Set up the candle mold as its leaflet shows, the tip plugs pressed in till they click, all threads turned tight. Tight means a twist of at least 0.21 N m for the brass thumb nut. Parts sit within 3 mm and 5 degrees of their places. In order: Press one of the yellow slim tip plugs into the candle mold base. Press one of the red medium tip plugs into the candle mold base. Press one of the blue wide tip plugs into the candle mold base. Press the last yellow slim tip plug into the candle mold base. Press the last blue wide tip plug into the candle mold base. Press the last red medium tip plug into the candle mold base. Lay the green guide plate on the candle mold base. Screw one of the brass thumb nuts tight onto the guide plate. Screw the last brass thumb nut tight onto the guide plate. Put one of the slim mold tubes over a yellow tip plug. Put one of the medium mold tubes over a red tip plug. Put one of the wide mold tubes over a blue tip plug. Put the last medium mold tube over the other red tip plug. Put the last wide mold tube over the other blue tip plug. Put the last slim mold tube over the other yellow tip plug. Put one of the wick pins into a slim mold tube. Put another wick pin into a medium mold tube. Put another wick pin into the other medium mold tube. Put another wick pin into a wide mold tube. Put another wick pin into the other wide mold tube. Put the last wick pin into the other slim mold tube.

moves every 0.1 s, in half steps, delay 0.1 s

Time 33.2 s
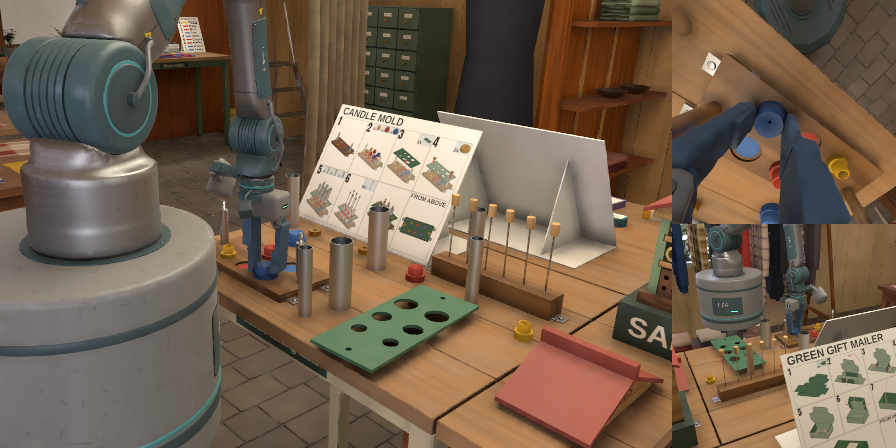C520 R465627536499600500410499544036e457471511

hold
R498496496500500500500
hold
hold
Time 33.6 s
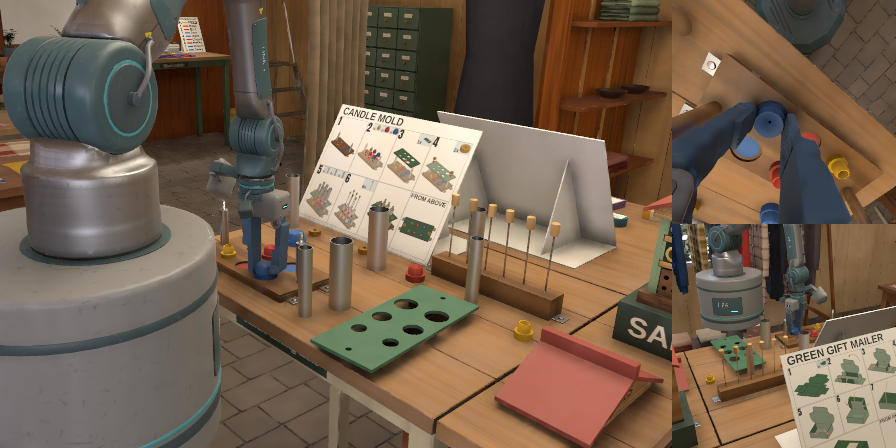C520 R465627536499600500410499544036e457471511

hold
R499498498
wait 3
R499498498500500500510
R499498498500500500508
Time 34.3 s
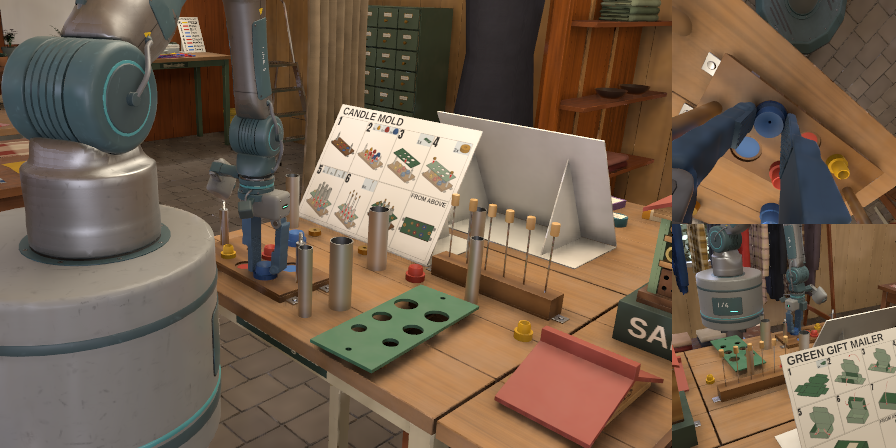C520 R465627536499600500410499544036e457471511

hold
hold
R499494498
R499478498499500498500
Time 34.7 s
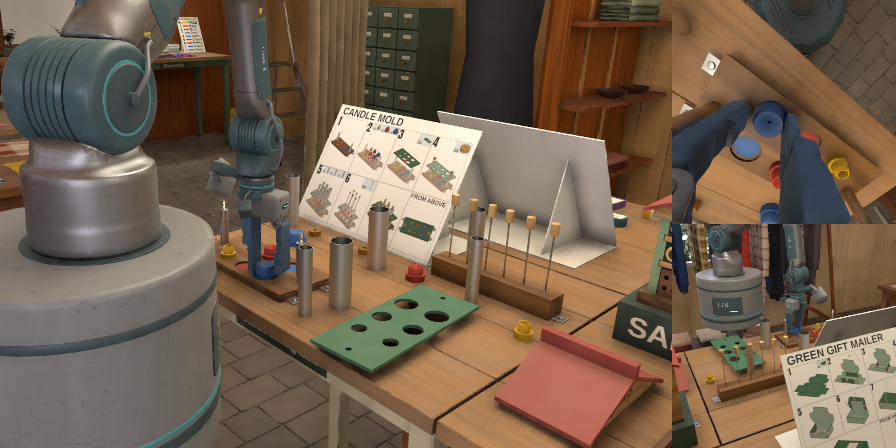C520 R465627536499600500410499544044e457471511

R498458496
R497436497
R500420496
R512410493
